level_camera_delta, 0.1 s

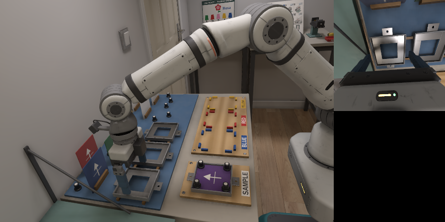R -150 445 471, -1 100 0, 26 0 96, 110. Base. Camera 506, -7 48 87, 99 13 0

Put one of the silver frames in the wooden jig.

R500508500 B500500500
